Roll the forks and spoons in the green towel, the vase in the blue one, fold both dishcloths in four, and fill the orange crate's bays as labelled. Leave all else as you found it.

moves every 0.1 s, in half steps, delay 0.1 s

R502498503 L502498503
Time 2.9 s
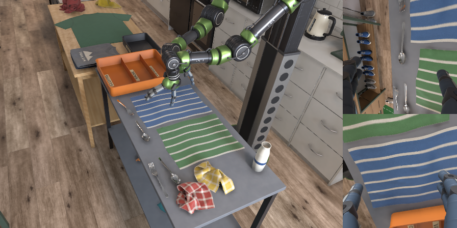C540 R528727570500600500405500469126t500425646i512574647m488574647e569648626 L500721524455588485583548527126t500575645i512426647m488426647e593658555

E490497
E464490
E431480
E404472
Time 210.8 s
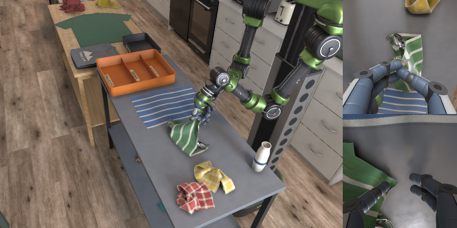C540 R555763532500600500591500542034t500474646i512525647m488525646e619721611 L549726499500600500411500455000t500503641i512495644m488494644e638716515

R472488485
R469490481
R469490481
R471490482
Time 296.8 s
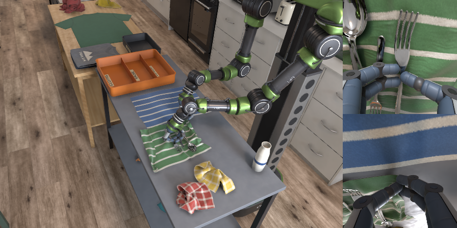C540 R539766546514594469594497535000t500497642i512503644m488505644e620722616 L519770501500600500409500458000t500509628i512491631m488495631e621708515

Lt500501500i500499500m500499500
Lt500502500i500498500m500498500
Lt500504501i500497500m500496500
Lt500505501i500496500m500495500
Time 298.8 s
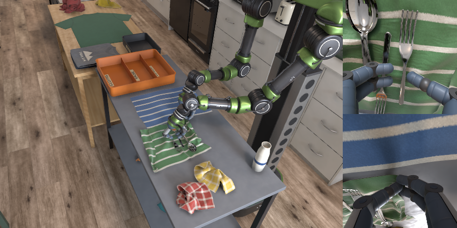C540 R539766546514594469594497535000t500497642i512503644m488505644e620722616 L520766504500600500409500458020t500519630i512482631m488482631e623709516

L516492547500504500500
L517494545500504500500
L512494532
hold
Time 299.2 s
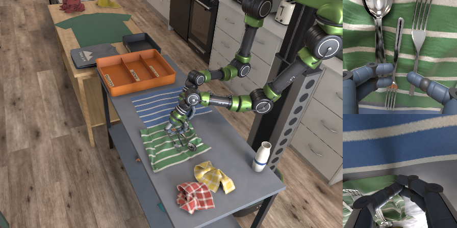C540 R539766546514594469594497535000t500497642i512503644m488505644e620722616 L523764512500600500408500460020t500519630i512482631m488482631e626711519

hold
hold
L500506500504500491500t500499500i500501500
L497512501508500484500t500497499i500502499m500502499
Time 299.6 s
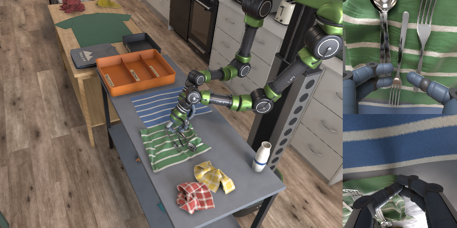C540 R539766546514594469594497535000t500497642i512503644m488505644e620722616 L523764514500600500408500461020t500519630i512482631m488482631e626711519

L495516502510500478500t500497500i500503500
L495516502511500481500t500498499i500502499m500502499
L497514501509500486500t500501500i500501500m500501500
L500514500504500491500t500500501
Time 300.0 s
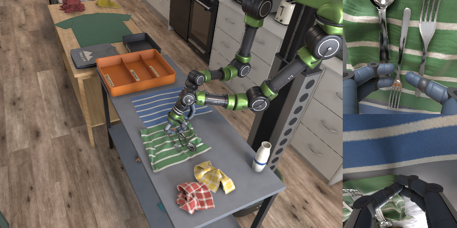C540 R539766546514594469594497535000t500497642i512503644m488505644e620722616 L523767515511599505409512461016t500516629i512484631m488484630e619707518

L503512499503500495500
L502512501t500499500
L502512501
L502512501
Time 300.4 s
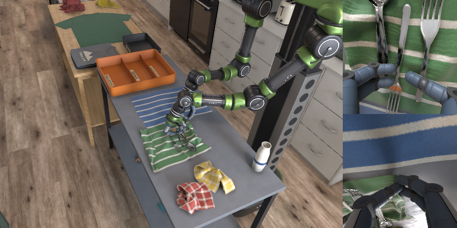C540 R539766546514594469594498535000t500497642i512503644m488505644e620722616 L523769515516598507409517462015t500517630i512484631m488484630e616705518

hold
hold
L503500499
hold
hold
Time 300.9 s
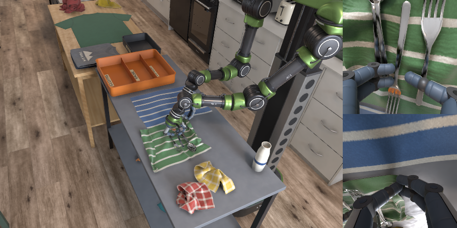C540 R539766546514594469594497535000t500497642i512503644m488505644e620722616 L523771515516598507409517462015t500516629i512484631m488484630e616705518

Lt500495500i500505500m500505500
hold
Lt500495500i500505500m500505500
Lt500495500i500505500m500499500
Lt500495500i500505500m500499500
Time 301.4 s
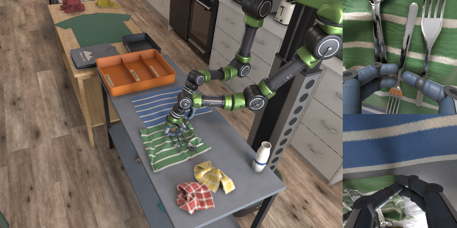C540 R539766546514594469594497535000t500497642i512503644m488505644e620722616 L523771515516598507409517462006t500512629i512489631m488488630e616705518

Lt500501500i500505500
Lt500499499i500501499m500502499
Lt500497498i500503498m500504499
Lt500495498
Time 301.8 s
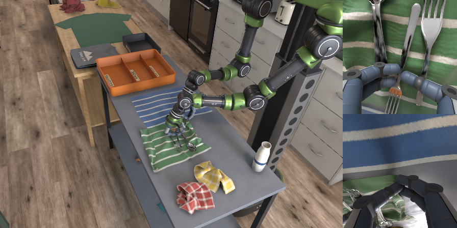C540 R539766546514594469594497535000t500497642i512503644m488505644e620722616 L523771515516598507409517461004t500510630i512492631m488488630e616705518

hold
hold
hold
L502496501t500498499
L502490501
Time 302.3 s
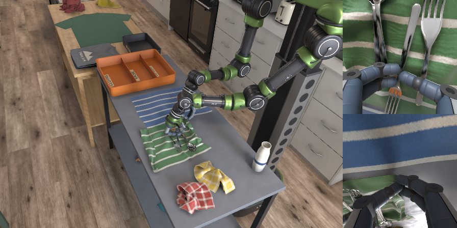C540 R539766546514594469594497535000t500497642i512503644m488505644e620722616 L523771515516598507409517462000t500508629i512492631m488489630e616705518

L502486501
L503484499
L502486496499500502500t500497499i500503499m500502499
L501486494t500497498i500504498
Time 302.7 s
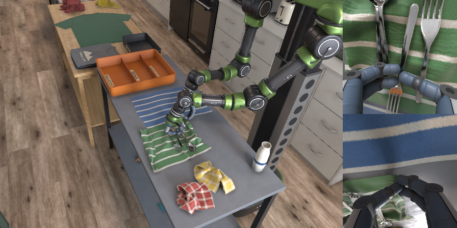C540 R539766546514594469594497535000t500497642i512503644m488505644e620722616 L523769515516598507409517462000t500507628i512492631m488490630e616705518

L501490487497498505500t500496498m500503499
L501490483497496507500i500505497m500504498
L501494478495496511500
L501494474494496513500t500496498
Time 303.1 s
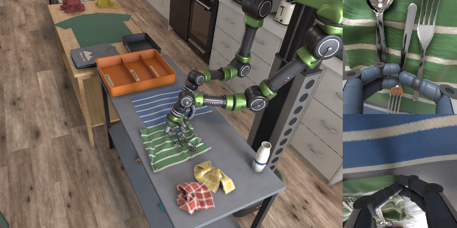C540 R539766546514594469594497535000t500497642i512503644m488505644e620722616 L522768512512599506409514460000t500507628i512492631m488491630e618706517

L502496472492496512500
L502496472494496513500
L501498474494496513500
L504502478495496511500
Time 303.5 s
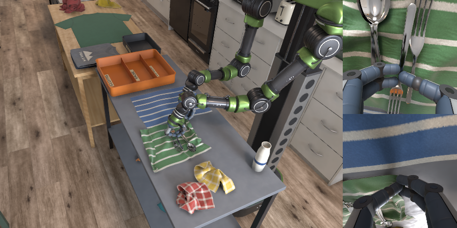C540 R539766546514594469594497535000t500497642i512503644m488505644e620722616 L522767507505600502410505458000t500507628i512492631m488491630e621708517

L501504483
L502510490497498505500
L503514495
L503516497
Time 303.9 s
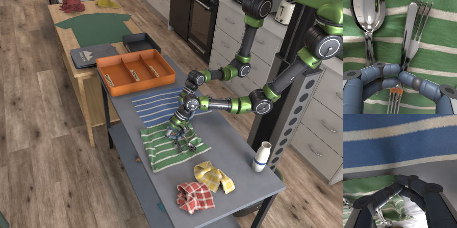C540 R539766546514594469594497535000t500497642i512503644m488505644e620722616 L522768505500600500410500456000t500507628i512492631m488491631e624710516

L503512499
hold
hold
hold
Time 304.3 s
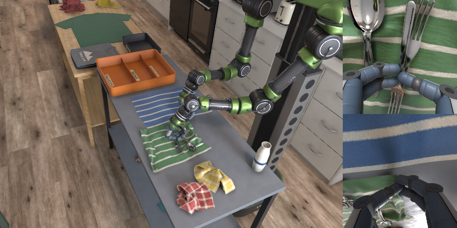C540 R540766546514594469594498535000t500497642i512503644m488505644e620722616 L522769505499600500410499456000t500506627i512491631m488490631e624710516

Lt500498500i500504498m500503498
Lt500504501i500499499m500499499
Lt500510502i500494500m500494500
Lt500513503i500492501m500493501
Lt500512503i500492501m500493501
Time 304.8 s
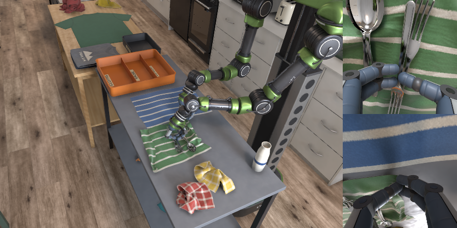C540 R539766546514594469594498535000t500497642i512503644m488505644e620722616 L522770504499600500410500456002t500508627i512490630m488489630e624710516

Li500496500m500496500
Lt500506502m500499500
Lt500505502
hold
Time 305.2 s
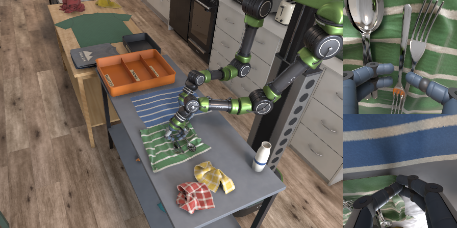C540 R539766546514594469594498535000t500497642i512503644m488505644e620722616 L522770504500600500410500456018t500518629i512483631m488482631e624710516

hold
hold
hold
L502492501
L504482500t500502502
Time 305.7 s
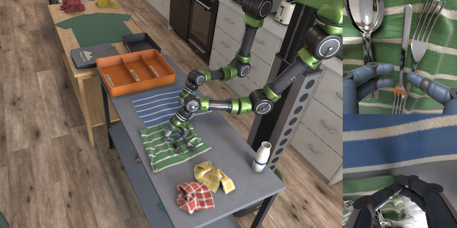C540 R539766546514594469594497535000t500497642i512503644m488505644e620722616 L522770504499600500410499456019t500519629i512483630m488483631e624710516

L506474501
L510472498t500502500i500496500m500496500
L519476498t500501499
L529482496
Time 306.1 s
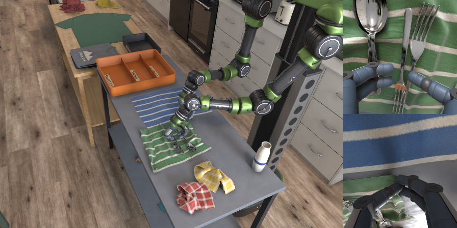C540 R539766546514594469594497535000t500497642i512503644m488505644e620722616 L522767504500600500410500456022t500522631i512482630m488482631e625711516

L538488493
L541490493
L544492492
L545492492
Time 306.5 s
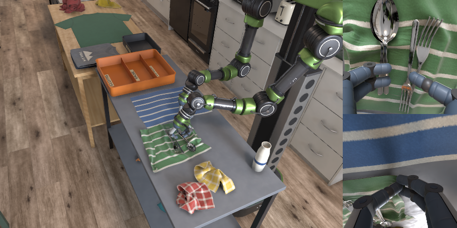C540 R539766546514594469594497535000t500497642i512503644m488505644e620722616 L528764503500600500410500456026t500522630i512479631m488479631e630713516

L545492492
L543492493
L529494494
hold
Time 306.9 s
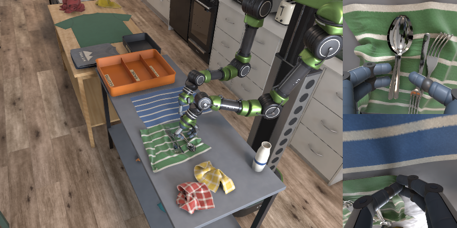C540 R539766546514594469594497535000t500497642i512503644m488505644e620722616 L536763502499600500410500456026t500522630i512479631m488479631e638716516

hold
hold
hold
L500508504500502500500t500498499i500501499m500501499
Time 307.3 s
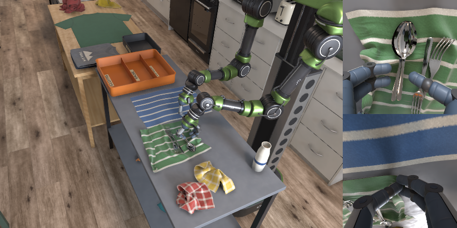C540 R539766546514594469594497535000t500497642i512503644m488505644e620722616 L537763501500600500410500456026t500522630i512479631m488479631e639717516

L497516507t500496498i500503499m500503499
L494522508500502500500t500499500i500501500m500501500
L492520507500502500500
L495520506
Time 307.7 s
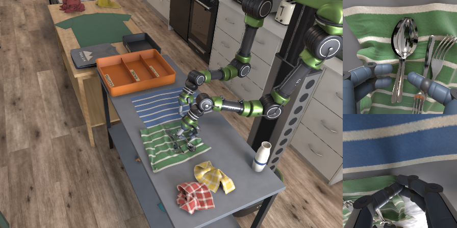C540 R539766546514594469594497535000t500497642i512503644m488505644e620722616 L537765502500600500410500457022t500520628i512481630m488481630e639717516

L497518505
L499516502
L502514501
L502514501
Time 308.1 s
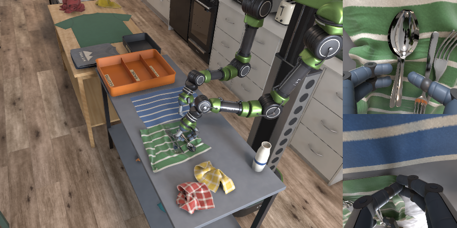C540 R539766546514594469594497535000t500497642i512503644m488505644e620722616 L536769503500600500410500457023t500521629i512480630m488480630e638716516

L502514501
hold
hold
hold
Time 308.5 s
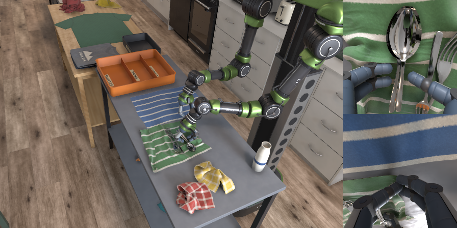C540 R539766546514594469594497535000t500497642i512503644m488505644e620722616 L536771503500600500410500457023t500521629i512480630m488480630e638716516

Lt500496500i500504500m500504500
Lt500495500i500505500m500505500
Lt500495500m500505500
Lt500495500i500505500m500505500
Lt500495500i500505500m500505500
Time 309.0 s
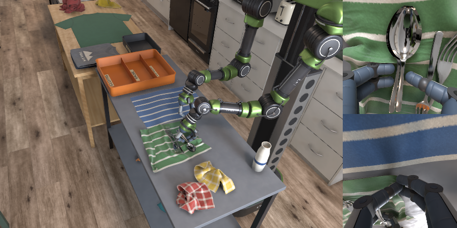C540 R539766546514594469594497535000t500497642i512503644m488505644e620722616 L536771503500600500410500457015t500516629i512484630m488484631e638716516

Lt500495500i500505500m500502500
Lt500501500i500505500m500499500
Lt500498499i500501500m500502499
Lt500496498i500502499m500504499
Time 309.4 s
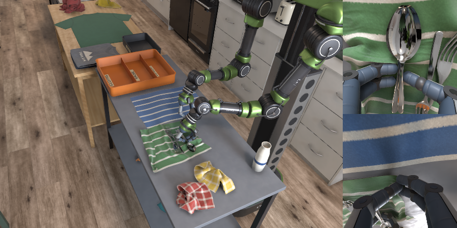C540 R539766546514594469594497535000t500497642i512503644m488505644e620722616 L536771503500600500410500457008t500513630i512489631m488487631e638716516

Lt500493497i500503498m500506498
Lt500494497m500505498
Li500503498m500504498
Lm500504498
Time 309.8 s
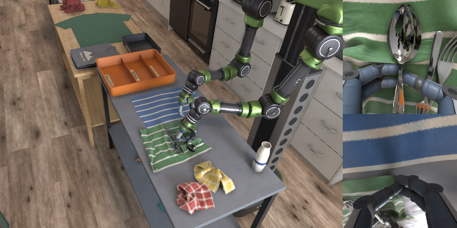C540 R539766546514594469594497535000t500497642i512503644m488505644e620722616 L536771503500600500410500457003t500510628i512490630m488489630e638716516

Lt500496498
Li500503499
hold
hold
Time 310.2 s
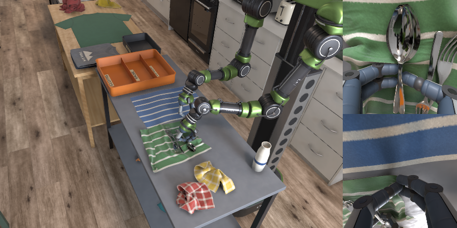C540 R539766546514594469594497535000t500497642i512503644m488505644e620722616 L536771503500600500410500457003t500509628i512490630m488490630e638716516

L502496501
L502492501
L502488501
L502486501
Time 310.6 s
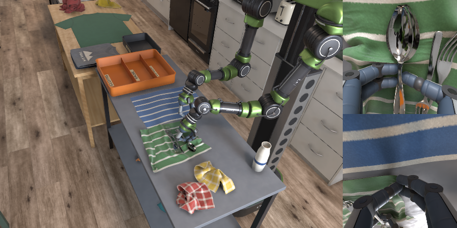C540 R539766546514594469594497535000t500497642i512503644m488505644e620722616 L536771503500600500410500457003t500509628i512490630m488490630e638716516

L503486499
L502488501
L500488500
L497488501
